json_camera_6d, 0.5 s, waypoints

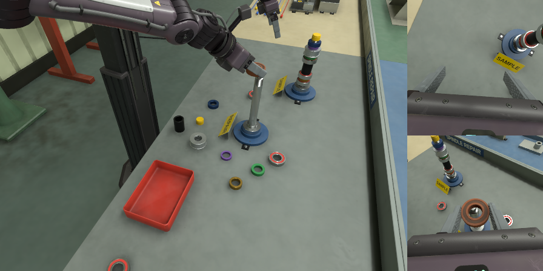R 142 -186 728, 72 24 65, 38 65 -66, 50. L 281 -429 1064, 35 65 67, 2 71 -70, 110. Base. Camera 1477, -1 -70 -71
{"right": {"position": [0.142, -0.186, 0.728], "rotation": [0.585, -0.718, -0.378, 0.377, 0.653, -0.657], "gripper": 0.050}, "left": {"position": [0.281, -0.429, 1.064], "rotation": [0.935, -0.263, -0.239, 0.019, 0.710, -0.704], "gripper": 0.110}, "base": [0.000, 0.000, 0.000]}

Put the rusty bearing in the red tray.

{"right": {"position": [0.038, -0.093, 0.697], "rotation": [0.626, -0.613, -0.482, 0.151, 0.702, -0.696], "gripper": 0.040}, "left": {"position": [0.280, -0.429, 1.063], "rotation": [0.935, -0.263, -0.239, 0.019, 0.709, -0.705], "gripper": 0.110}, "base": [0.000, 0.000, 0.000]}
